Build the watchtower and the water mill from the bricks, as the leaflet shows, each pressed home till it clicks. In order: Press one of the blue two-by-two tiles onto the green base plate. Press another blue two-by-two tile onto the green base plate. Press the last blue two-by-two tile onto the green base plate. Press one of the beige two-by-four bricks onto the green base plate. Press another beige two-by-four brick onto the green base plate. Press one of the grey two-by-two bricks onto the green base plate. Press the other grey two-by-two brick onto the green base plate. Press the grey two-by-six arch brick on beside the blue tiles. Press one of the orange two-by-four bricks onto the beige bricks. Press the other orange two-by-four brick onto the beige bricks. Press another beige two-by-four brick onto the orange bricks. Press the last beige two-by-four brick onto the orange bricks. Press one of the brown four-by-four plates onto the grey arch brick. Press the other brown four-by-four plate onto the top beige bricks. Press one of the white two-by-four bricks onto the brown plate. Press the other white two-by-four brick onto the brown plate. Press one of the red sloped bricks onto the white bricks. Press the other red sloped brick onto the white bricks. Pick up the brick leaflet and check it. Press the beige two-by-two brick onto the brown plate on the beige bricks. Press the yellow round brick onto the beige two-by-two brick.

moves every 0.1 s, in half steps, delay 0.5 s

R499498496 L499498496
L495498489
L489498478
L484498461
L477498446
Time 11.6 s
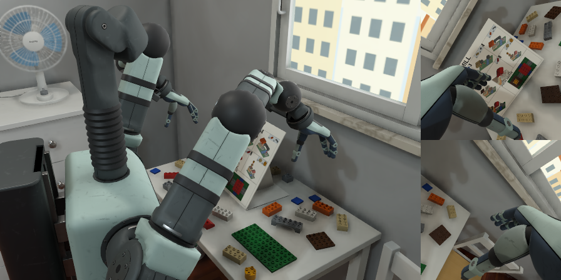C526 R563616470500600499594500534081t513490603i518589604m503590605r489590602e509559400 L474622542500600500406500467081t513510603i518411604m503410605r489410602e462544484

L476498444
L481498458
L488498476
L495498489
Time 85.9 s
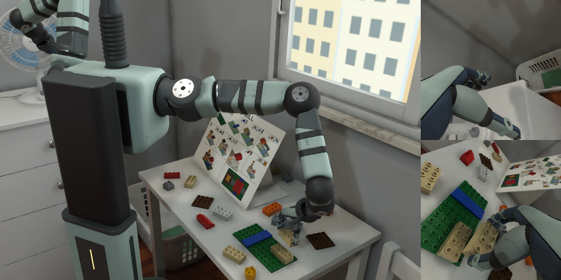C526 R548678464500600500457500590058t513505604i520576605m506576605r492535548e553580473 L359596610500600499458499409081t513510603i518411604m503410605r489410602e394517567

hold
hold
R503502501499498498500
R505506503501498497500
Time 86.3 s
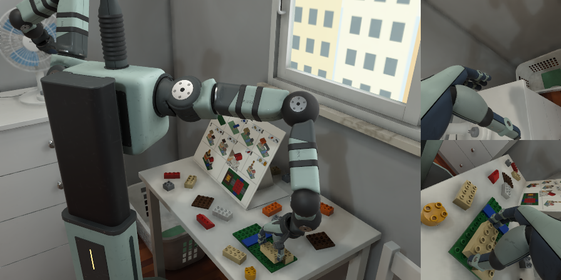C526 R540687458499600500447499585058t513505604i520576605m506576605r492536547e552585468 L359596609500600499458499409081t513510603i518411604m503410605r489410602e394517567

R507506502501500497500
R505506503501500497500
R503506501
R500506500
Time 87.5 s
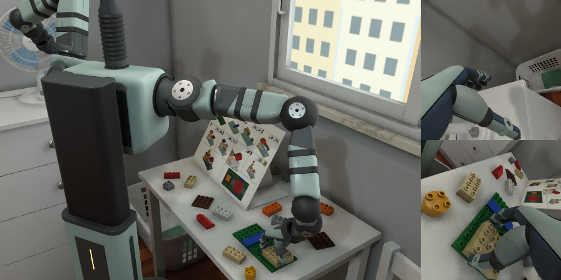C526 R541690459501600501446500584058t513505604i520576605m506576605r492536547e551586467 L359596610500600499458499409081t513510603i518411604m503410605r489410602e394517567

Rt503540491i499482499m500481497
Rt502533494i499485499m500484498
Rt501527496i500489500m500488499
Rt501519499i500493500m500492500
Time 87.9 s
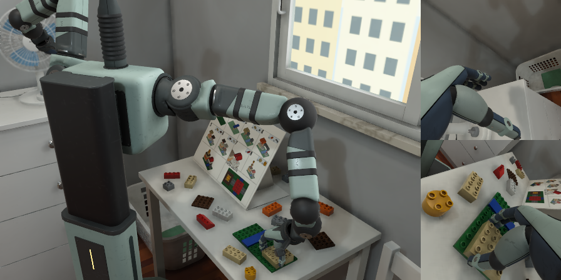C526 R541691459501600501446500584057t513505604i519574605m505574604r492536547e551587466 L358597610500600499458500409081t513510603i518411604m503410605r489410602e394517567

R502508499t500506500i500497500m500497500
R500498500t500499500i500499500m500499500
R500496500i499500500m500499500
Ri499500500m499500500
R497496499t500501500i500501500m500501500
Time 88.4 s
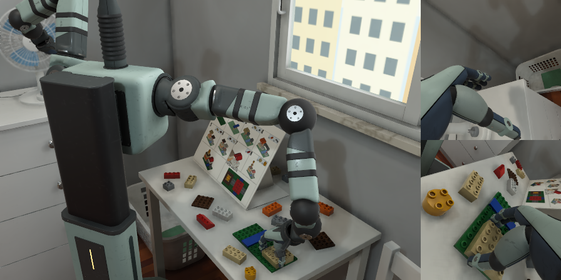C526 R541692459501600501446500584058t513504604i520575605m505575604r492536547e551587466 L358597610500600499459499409081t513510603i518411604m503410605r489410602e394517567

R497494499t500498500i500503500m500503500
R497488499t500494500i500507500m500507500r500499502
R498482501t500491499i500507500m500509500r500498505
R498480501t500495500i500506500m500506500r500498507
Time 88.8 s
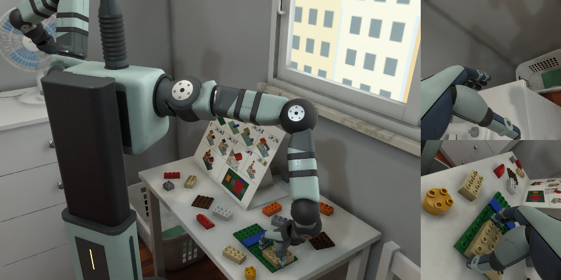C526 R542692459501600501446500584061t513501604i520576605m506575604r492536547e551587466 L359596610500600499459499409081t513510603i518411604m503410605r489410602e394517567

R500480500t500499500i500502500
R503478501t500502501i500499501m500499501r500500504
R506476505498502501500m500498501
R503484503i500498500
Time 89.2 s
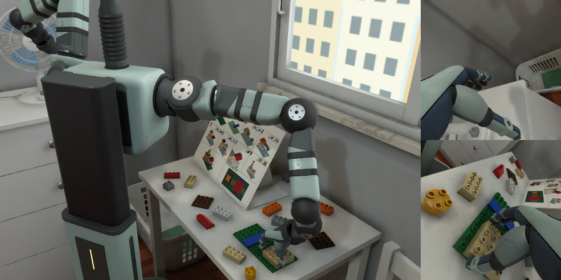C526 R541690459501600501446500584070t513498604i519581605m505580605r492535548e551586467 L359596609500600500458500409081t513510603i518411604m503410605r489410602e394517567

Rt500501500r500500501
hold
hold
hold
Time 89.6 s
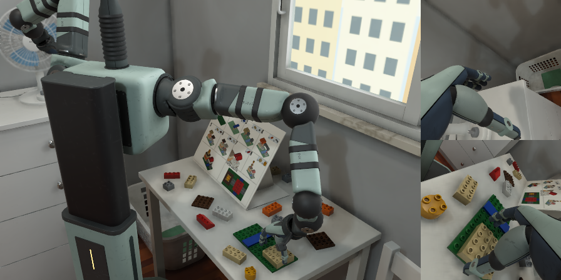C526 R542685460501600501446500584076t513495604i520584605m505584605r492534554e552583470 L359596610500600499458499409081t513510603i518411604m503410605r489410602e394517567

hold
hold
R500500500
hold
hold
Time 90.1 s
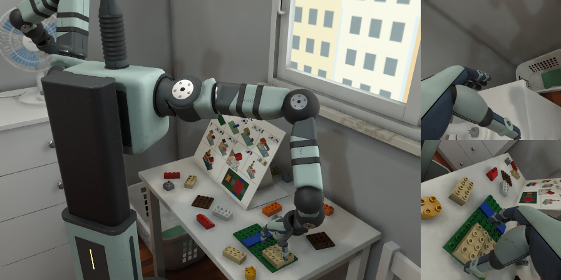C526 R542684460500600500447500585073t513496604i519582605m505583605r492534555e553582470 L359596610500600499458499409081t513510603i518411604m503410605r489410602e394517567

R498498501
hold
Rt500504500i500496500m500497500
Rt500506500i500494500m500495500
hold
Rt500506500i500494500m500495500
Rt500506500i500494500m500495500
Ri500494500m500495500
Rt500505500i500495500m500495500
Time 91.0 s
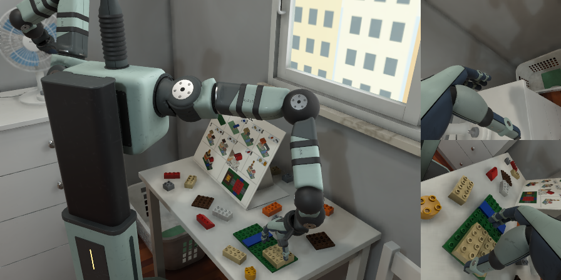C526 R543684460500600500447500585070t513498604i519580605m505581605r492534555e553582470 L359596610500600499458499409081t513510603i518411604m503410605r489410602e394517567

Rt500505500i501495500m500495500
Rt500505500i501495500m500495500
Rt500505500i500495500m500495500
Rt500504500i500495500m500495500
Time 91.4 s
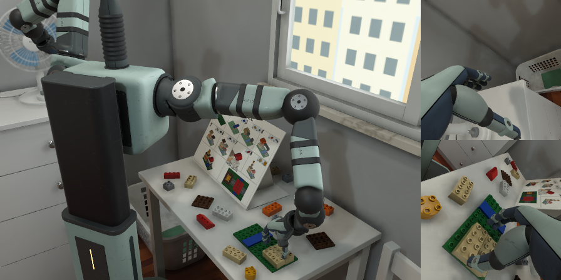C526 R543684460500600500447500585056t513505604i519573605m505575605r492534555e553582470 L359596610500600499458499409081t513510603i518411604m503410605r489410602e394517567

Rt500504500i500495500m500495500
Rt500504500i500495500m500495500
Rt500504500i500495500m500494500
Rt500504500i500495500m500494500
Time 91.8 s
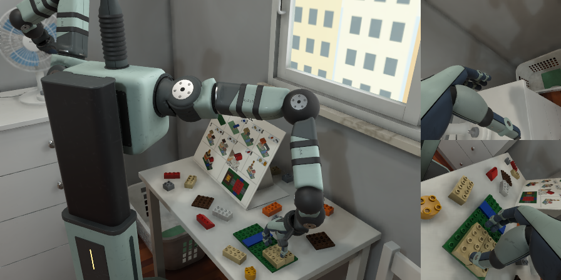C526 R543684460500600500447500585044t513511604i520567605m505569606r492534555e553582470 L359596610500600499458499409081t513510603i518411604m503410605r489410602e394517567

Rt500504500i500495500m500494500
Rt500504500i500495500m500494500
Rt500504500i500495500m500494500
Rt500504500i500495500m500494500
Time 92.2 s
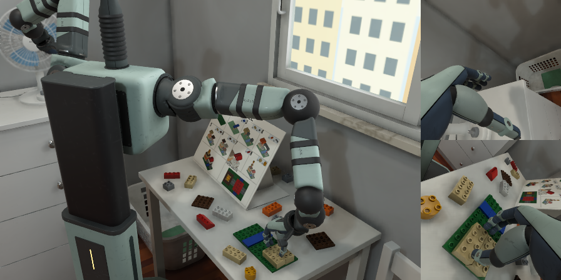C526 R543684460500600500447500585034t513515604i520561605m505563606r492534555e553582470 L359596610500600499458499409081t513510603i518411604m503410605r489410602e394517567

Rt500504500i500495500m500494500
Rt500505500i500495500m500494500
Rt500505500
Rt500505500
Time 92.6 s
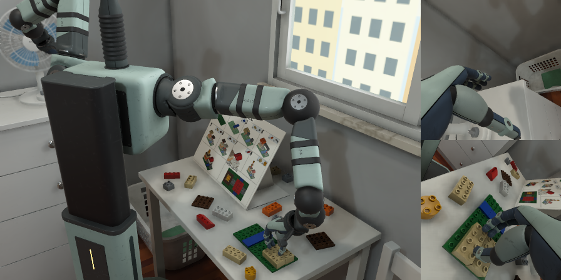C526 R543684460500600500447500585023t513520604i520555605m505556606r492534555e553582470 L359596610500600499458499409081t513510603i518411604m503410605r489410602e394517567

Rt500505500
Rt500501500i500499500
Rt500506498i499497499m500497498r500500499
Rt500502500i499500500m500500499r499500500
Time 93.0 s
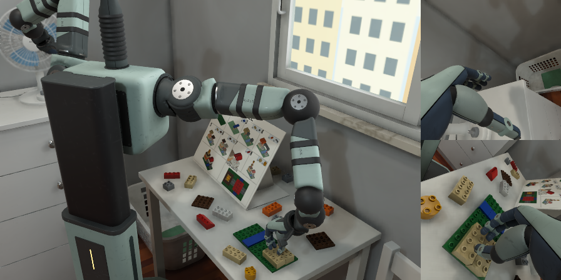C526 R543684460500600500447500585012t513524605i520549605m505549606r492534555e553582470 L359596610500600499458499409081t513510603i518411604m503410605r489410602e394517567

Ri500501500m500501500r500500501
R498506501r500500501
R498520501
R497526499
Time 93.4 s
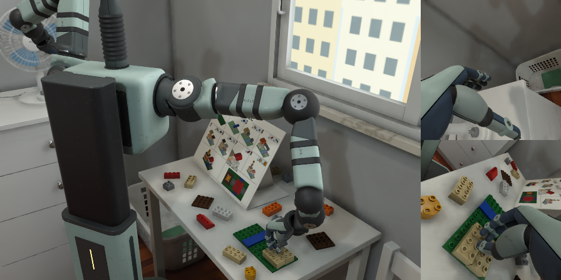C526 R543684460500600500447500585006t513529605i520548605m505547606r492534555e553582470 L359596610500600499458499409081t513510603i518411604m503410605r489410602e394517567

R497522499
R497522499
R497522499501500502500
hold
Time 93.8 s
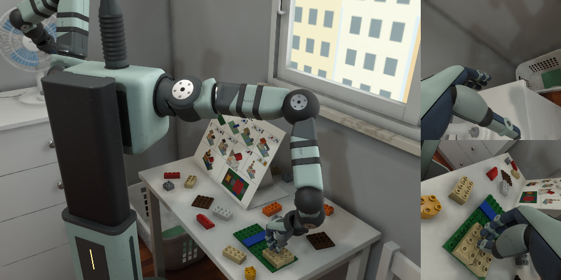C526 R543685460500600500447500585004t513531604i520548605m505548605r492534556e552584469 L359596610500600499458499409081t513510603i518411604m503410605r489410602e394517567

Rt503500501
hold
R497510499
R497490499i500501501
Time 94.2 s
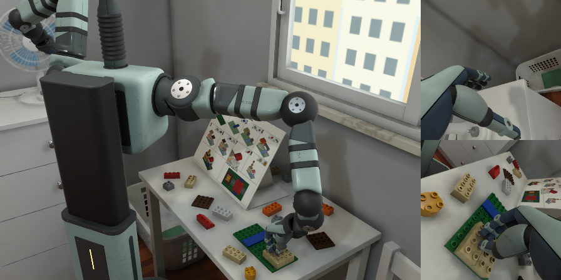C526 R543687460501600500447501584004t511531604i520547605m505547605r492534556e552584469 L358597610500600499458500409081t513510603i518411604m503410605r489410602e394517567

R499480498t504500500
Rt501500500
R496492499t499500500i500499500
hold
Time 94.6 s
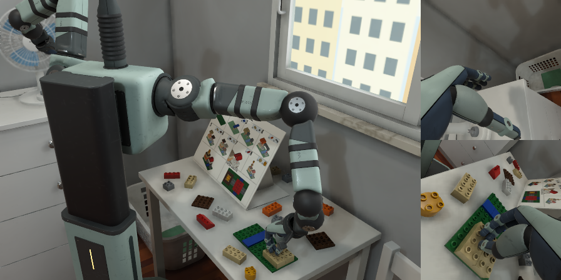C526 R543687460501600500446501584003t511531604i520547605m505547605r492534556e552584469 L358597610500600499458499409081t513510603i518411604m503410605r489410602e394517567

hold
hold
hold
R497496499
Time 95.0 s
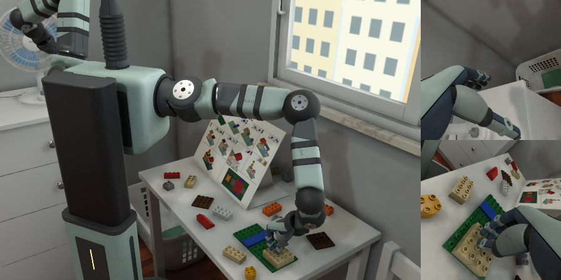C526 R543684460500600500447500585004t514531605i520548606m505548605r492534556e553583470 L359596610500600499458499409081t513510603i518411604m503410605r489410602e394517567

R497486499
R498480501
R498486501
hold
hold
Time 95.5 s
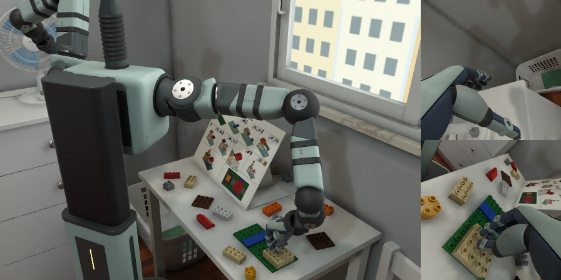C526 R543684460500600500447500585004t513531605i520548606m505548605r492534556e553582470 L359596610500600499458499409081t513510603i518411604m503410605r489410602e394517567

hold
R497494499 L497496499
R497482499e501484502 L497484499e500482500
R500464500e500466500 L496466499e498464501
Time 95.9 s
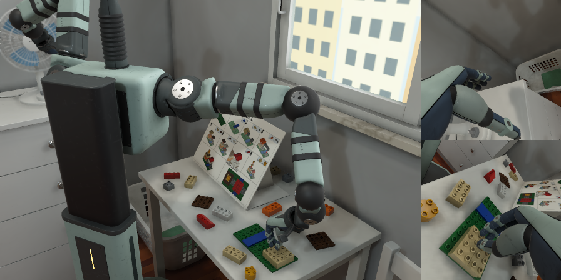C526 R543681460500600500447500585004t513531605i520548606m505548605r492534556e553581472 L359596610500600499458499409081t513510603i518411604m503410605r489410602e394517567

R500452500e501454502 L496454499e500456500
R497448499e501454504 L496450499e503456495
R496450499e501456504 L498450501e503456495
R497460499e500460500 L498460501e500458500
R498472501e498464492 L497472499e497462509
Le497480509
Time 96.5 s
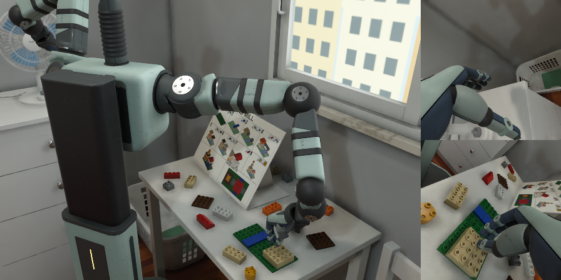C526 R543676460500600500447500585004t513531605i520548606m505548605r492534556e553575472 L359591610500600499458499409081t513510603i518411604m503410605r489410602e394511567

R498498501
hold
hold
hold
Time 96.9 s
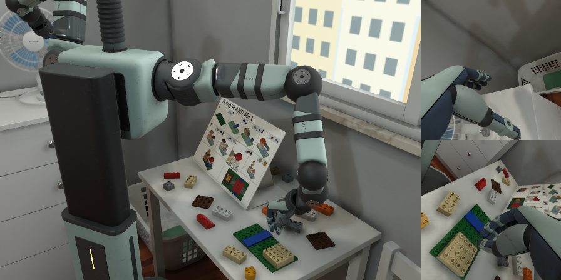C526 R543666460500600500447500585004t513531605i520548606m505548605r492534556e553566472 L359581610500600499458499409081t513510603i518411604m503410605r489410602e394501567

R488498521501500497500t500499500i500501500m500501500
R476498545503500495500t500495500i500505500m500505500
R466498571505500490500t500492500i500508500m500508500
R458496588508500487500t500489500i500511500m500511500
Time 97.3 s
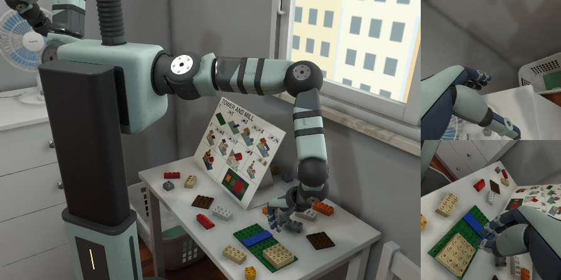C526 R543666460500600500447500585004t513531605i520548606m505548605r492534556e553565472 L359581609500600499458499409081t513510603i518411604m503410605r489410602e394501568

R454496596510500484500t500488500i500512500m500511500
R456498600511500482500t500488500i500512500m500512500
R471498603513500481500t500489499i500511499m500511500
R495498600513500481500
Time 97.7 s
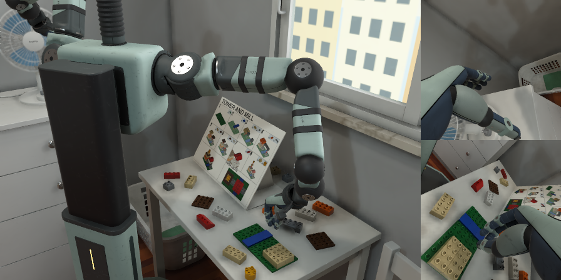C526 R540666467503600502447500585009t513529605i520550606m505550605r492534556e554562477 L359580609500600500458500409081t513510603i518411604m503410605r489410602e394501567

R534498584513500481500i500504500 L497500499
R571498566513500481500
R592500547512500484500
R601500536510502486500
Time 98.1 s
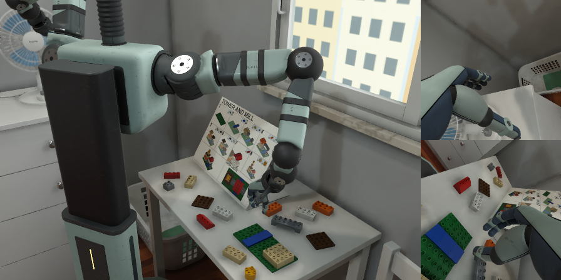C526 R532666488515598509447501585036t513515605i520564606m505564605r492534556e555559482 L359581610500600499458499409081t513510603i518411604m503410605r489410602e394501567

R604498531507502489500e498494494
R606498532e498496494
R604498532501500497500e500506492
R603498535e501516489
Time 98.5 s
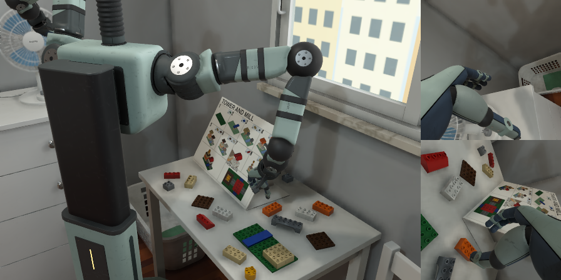C526 R542666506528594518446500584047t513510604i520569606m505569605r492534556e555557484 L359581610500600499458499409081t513510603i518411604m503410605r489410602e394501568

R597502543e501526483
R585508551e502536485
R553512561e503538491
R514518565e501530496
